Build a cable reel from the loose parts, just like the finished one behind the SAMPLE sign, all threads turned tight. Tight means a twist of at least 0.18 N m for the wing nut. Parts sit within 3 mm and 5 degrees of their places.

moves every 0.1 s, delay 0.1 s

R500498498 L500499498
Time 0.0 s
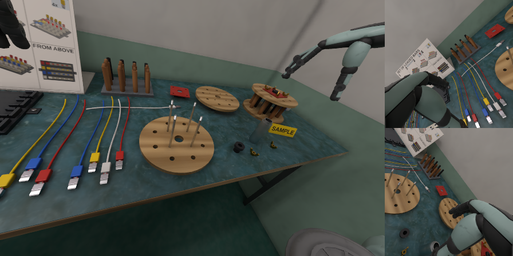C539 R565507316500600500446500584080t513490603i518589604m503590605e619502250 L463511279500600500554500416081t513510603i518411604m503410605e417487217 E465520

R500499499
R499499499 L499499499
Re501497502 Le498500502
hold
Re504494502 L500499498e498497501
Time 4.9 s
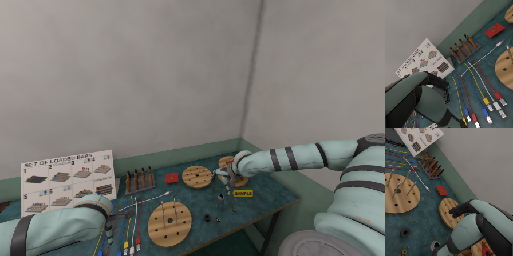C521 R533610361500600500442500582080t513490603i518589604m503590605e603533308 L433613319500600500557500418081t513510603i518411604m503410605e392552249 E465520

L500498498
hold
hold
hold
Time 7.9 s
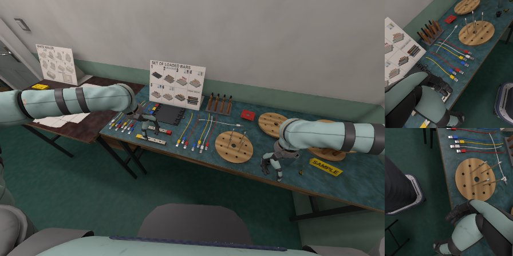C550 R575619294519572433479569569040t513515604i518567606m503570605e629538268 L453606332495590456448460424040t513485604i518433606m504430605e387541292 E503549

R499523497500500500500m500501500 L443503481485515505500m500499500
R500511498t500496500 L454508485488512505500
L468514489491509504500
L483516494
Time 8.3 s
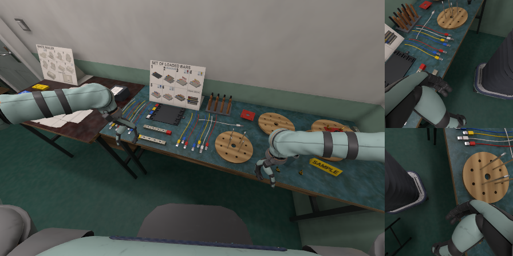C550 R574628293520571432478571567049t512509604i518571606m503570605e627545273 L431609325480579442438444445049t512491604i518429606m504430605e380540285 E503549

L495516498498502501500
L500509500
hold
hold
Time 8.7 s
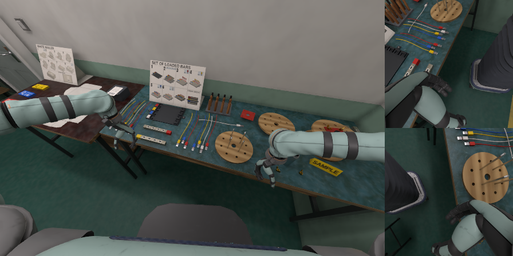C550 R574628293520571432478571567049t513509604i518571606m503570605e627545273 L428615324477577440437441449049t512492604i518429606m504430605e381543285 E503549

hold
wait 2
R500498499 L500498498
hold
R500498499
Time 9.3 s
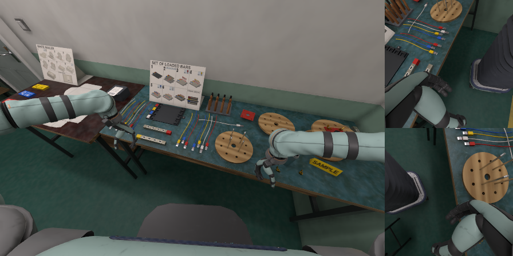C550 R574628293520571432478571567049t513509604i518571606m503570605e627545273 L428614324477577440437441449049t512492604i518429606m504430605e380543285 E503549

L500498499
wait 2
Lt500501500i500499500
Lt500505501i501494501m500497501
Lt500511501i501490501m501490501
Lt501516499i502484499m501484500
Lt501514498i501489498m502484499
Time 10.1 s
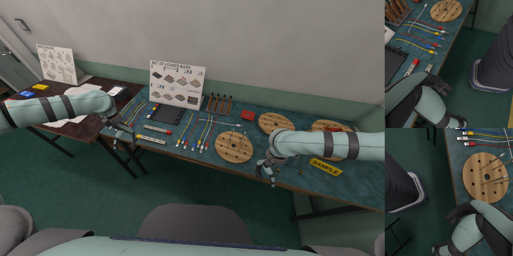C550 R574628293520571432478571567049t513509604i518571606m503570605e627545273 L428614324477577440437441449059t512496605i518424606m504427606e380543285 E503549

Li501492498
hold
hold
hold
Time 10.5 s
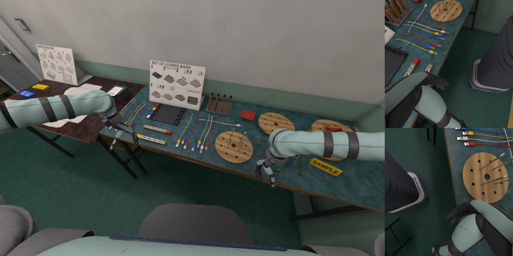C550 R574628293520571432478571567049t513508604i518571606m503570605e627545273 L428614324477577440437441449081t513510603i520411604m506411605e380543285 E503549

hold
Rt500497500i500503500m500502500
Rt500491501i501510501m500507501
Rt500485500i502514500m501513501
Rt500484499i502513499m502516500
Rt500489498i501509498m502513499
hold
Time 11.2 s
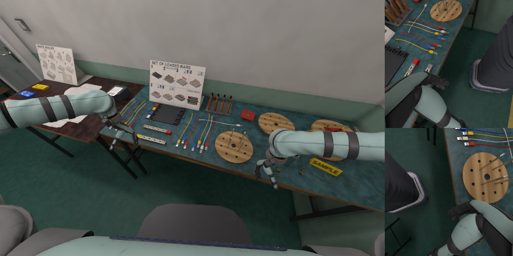C550 R574628293520571432478571567075t513495605i519584606m504582606e627545273 L428614324477577440437441449081t513510603i520411604m506411605e380543285 E503549

hold
hold
R506498502502504500500t500503501i500497501m500497500
R514497507505508501500t500508501i500491501m500491500
R525495513510516502500t500511501i500488501m500488500
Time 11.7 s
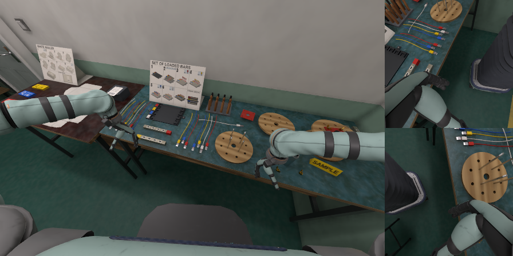C550 R575628294518572432480570569080t512490603i520588605m505589605e627544272 L428614324477577440437441449081t513510603i520411604m506411605e380543285 E503549

R535495519514523502500t500512500i500489500m500488500
R541494522517526500500t500511500i501491500m500488500
R543494523518528498500t500503500i501500500m500498500
R543494523518528496500t501517499i500491500m500491499
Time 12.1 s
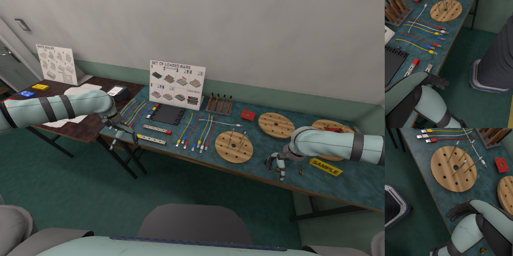C550 R588626303497584445502555584059t513503604i520575606m505575605e632539259 L428614324477577440437441449081t513510603i520411604m506411605e380543285 E503549

R542494524518528495500t500504500i500497500m500497500
R541494524517529493500i500498500
R541495524516529491500i500500499
R540495524515529489500
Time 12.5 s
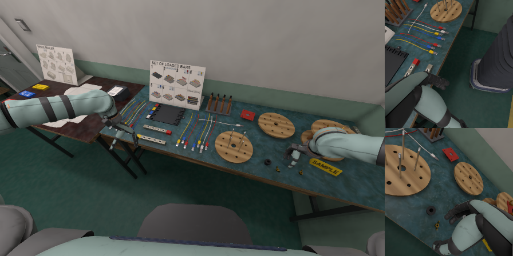C550 R606625314486595473543531585045t513511605i520570606m505569605e634536251 L428614324477577440437441449081t513510603i520411604m506411605e380543285 E503549

R538496523513528488500
R532501520511524488500
R524506515508518490500
R512511508504510494500
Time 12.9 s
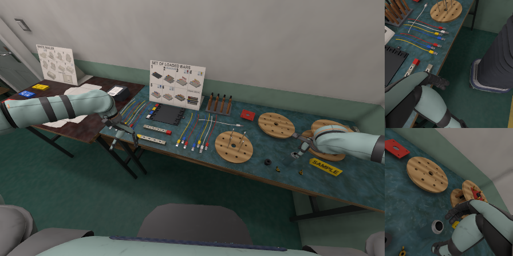C550 R623624325495600496577506564047t513509605i520569605m505570605e634539254 L428614324477577440437441449081t513510603i520411604m506411605e380543285 E503549

R503514502
R500509500501501499500
hold
hold
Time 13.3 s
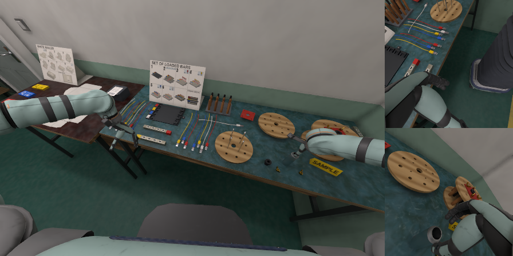C550 R627629328500600500583500556048t513509605i520569605m505570605e633544257 L428614324477577440437441449081t513510603i520411604m506411605e380543285 E503549

hold
hold
hold
R499505499
R499513499
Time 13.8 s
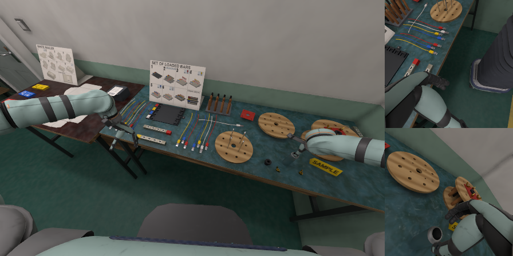C550 R627630328500600500583500556048t513509605i520569605m505570605e633544258 L428614324477577440437441449081t513510603i520411604m506411605e380543285 E503549

R499518499
R500519499
R500517499
R500514499
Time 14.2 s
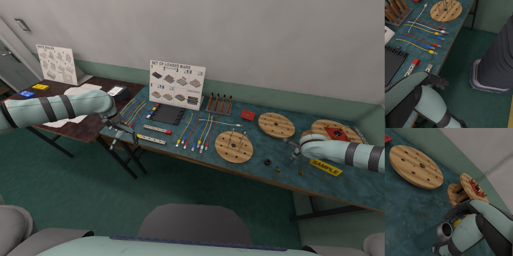C550 R627638328500600500583500556048t513509605i520569605m505570605e632548260 L428614324477577440437441449081t513510603i520411604m506411605e380543285 E503549

R499507499
hold
R500499499
hold
Rt500503500i500497501m500497500
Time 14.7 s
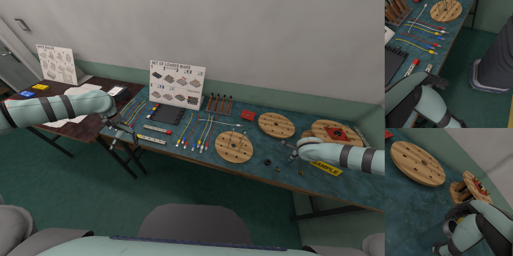C550 R627641328500600500583500556048t513509605i520569605m505570605e632551261 L428614324477577440437441449081t513510603i520411604m506411605e380543285 E503549

Rt500505500i500495501m500495500
Ri500495500m500495500
Rt500504500i500495500m500495500
Rt500504500i500494500m500495500
Rt500504500i500495500m500495500
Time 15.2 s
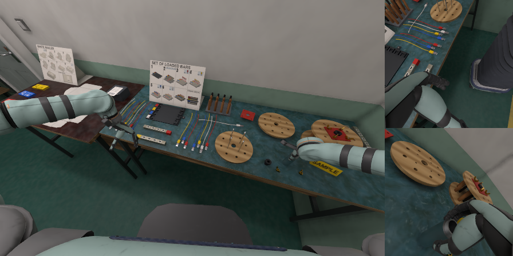C550 R627641328500600500583500556038t513514605i520564605m505565605e632551261 L428614324477577440437441449081t513510603i520411604m506411605e380543285 E503549

Rt500504500i500494500m500495500
Rt500504500i500494500m500495500
Rt500502500i500494500m500497500
Rt500503499i500499499m500499499
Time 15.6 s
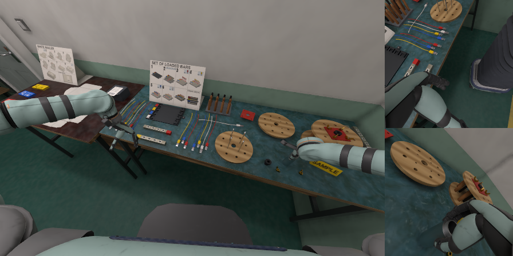C550 R627641328500600500583500556029t513517605i520558606m505560606e632551261 L428614324477577440437441449081t513510603i520411604m506411605e380543285 E503549

Rt500508499i499498499m500498499
Rt501512498i499497499m500496499
R499497499t501510498i499496499m500496499
R499489499t501510498i500494499m500494498
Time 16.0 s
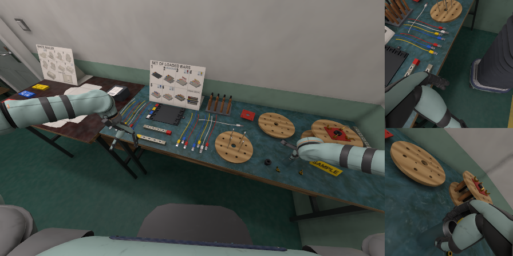C550 R627641328500600500583500556028t513519605i520558606m505559606e632551261 L428614324477577440437441449081t513510603i520411604m506411605e380543285 E503549

R500478499
R500462499
R498446500500499500500e503468489 Le501501502
R489441503500497500500
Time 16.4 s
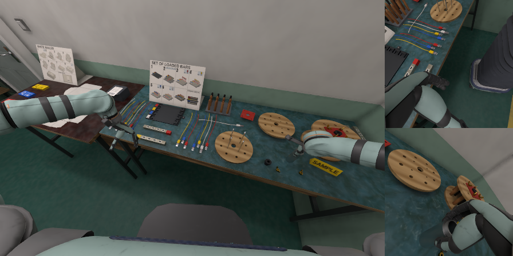C550 R626629328500600500582500557027t513518605i521557606m506559605e633546258 L428614324477577440437441449081t513510603i520411604m506411605e380543285 E503549

R477445507500494500500
R461460514499489500500
R448474521499485500500
R441483524500483500500
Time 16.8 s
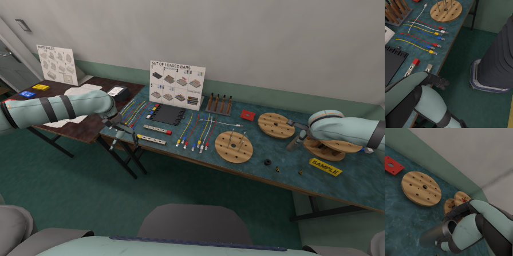C550 R614610333501600500575500567027t513518605i521557606m506559605e633536257 L428614324477577440437441449081t513510603i520411604m506411605e380543286 E503549

R439488525500483501500
R439489524500482501500e485508537
R439489523500482500500e480505539
R440489523501483500500
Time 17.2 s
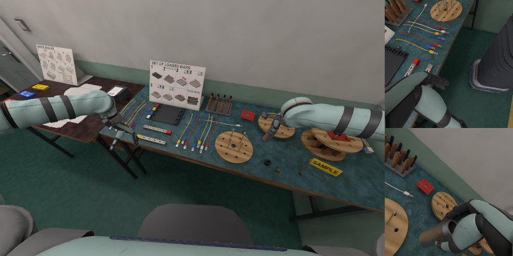C550 R587605344500600499554500584027t513518605i521557606m506559605e627540271 L428615324477577440437441449081t513510603i520411604m506411605e380543285 E503549

R442491522501483501500
R452496517500486501500
R466504512500490500500
R483510506501495500500
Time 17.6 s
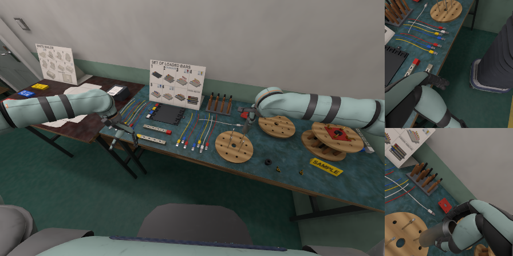C550 R564603352501600499534500594027t513518605i521557606m506559605e617542286 L428614324477577440437441449081t513510603i520411604m506411605e381542285 E503549

R495513501501498501500
R501508499
R501502498
hold
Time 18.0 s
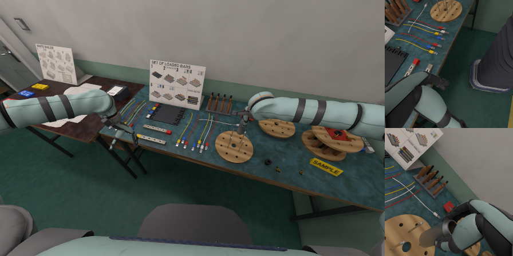C550 R561607354500600500531500595027t513518605i521557606m506559605e614546289 L428614324477577440437441449081t513510603i520411604m506411605e380542285 E503549

hold
R501502499
R502509499
R501526499
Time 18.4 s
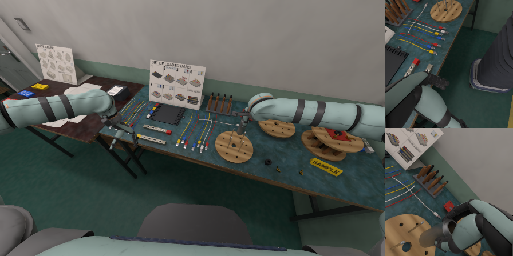C550 R562608354500600500531500595027t513518605i521557606m506559605e615547289 L428614324477577440437441449081t513510603i520411604m506411605e380542285 E503549

R501541499
R501548499
R501546499
R500534498e492519502
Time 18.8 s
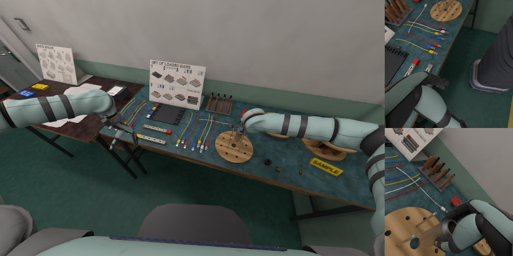C550 R562627354500600500531500595027t513518605i521557606m506559605e613557290 L428614324477577440437441449081t513510603i520411604m506411605e380542285 E503549

R500521498
R500508499
hold
hold
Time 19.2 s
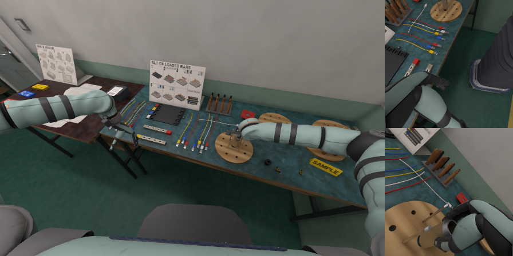C550 R562636354500600500531500595027t513518605i521557606m506559605e611563290 L428614324477577440437441449081t513510603i520411604m506411605e380543285 E503549

hold
R499499496504500499500
R498500493508500497500
R498501491511500496500
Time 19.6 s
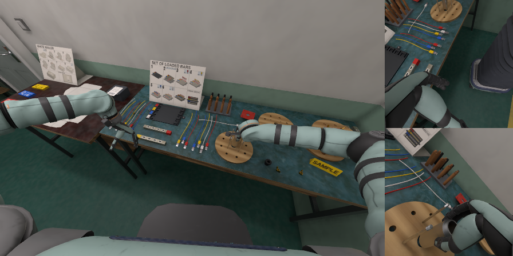C550 R561636353501600504531496595027t513518605i521557606m506559605e611564290 L428614324477577440437441449081t513510603i520411604m506411605e380543285 E503549

R498501490512500496500t502510498i498494499
R497501490511500496500
R497501492510500497500
R498502495
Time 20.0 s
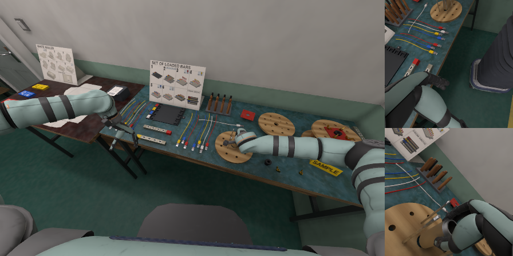C550 R560637350507598521530478593027t514518605i520557606m506559605e611569287 L428614324477577440437441449081t513510603i520411604m506411605e380543285 E503549

R500503498
R501502498
R500500497
R500499497
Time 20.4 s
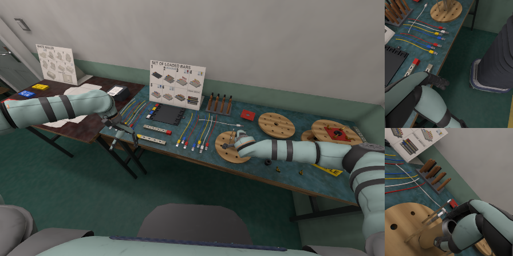C550 R560638349508597523530475592027t514518605i519557606m506558605e611571286 L428614324477577440437441449081t513510603i520411604m506411605e380543285 E503549

R500499498
R501499501496500501500t499510498i500494498m500495499
R502499505492500502500
R503499507490500503500e497487509
